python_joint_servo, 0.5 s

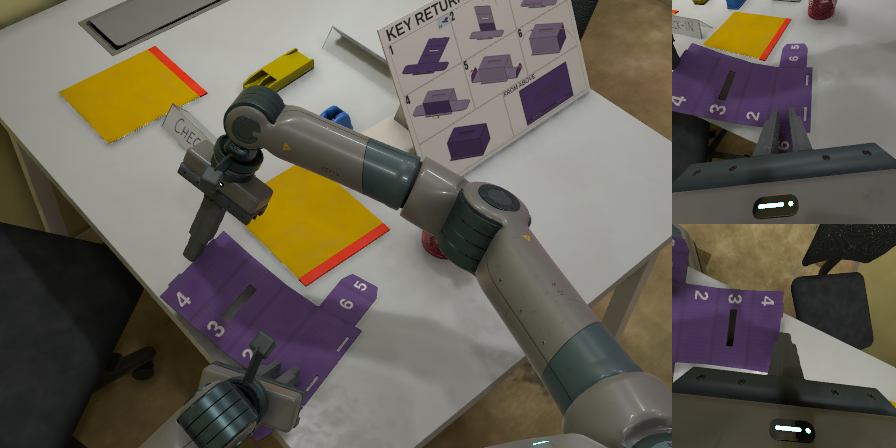R joints 78 16 -64 63 -94 84 -75, 768 -26 73, 5 44 -90, 89 39 24, 0. L joints 49 23 -61 128 -142 82 32, 542 -56 19, 44 -54 -72, -77 -63 0, 18. Torso joints 544. Camera -63 219 1142, 55 -33 -77, -50 -86 1
right.servo_j([1.365, 0.287, -1.120, 1.094, -1.636, 1.470, -1.300])
right.gripper.move(0.000)
left.servo_j([0.854, 0.408, -1.061, 2.239, -2.476, 1.432, 0.565])
left.gripper.move(0.018)
torso.move(0.544)

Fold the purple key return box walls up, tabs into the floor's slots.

right.servo_j([1.421, 0.342, -1.098, 1.206, -1.566, 1.580, -1.204])
left.servo_j([0.849, 0.403, -1.072, 2.221, -2.477, 1.441, 0.564])
torso.move(0.543)
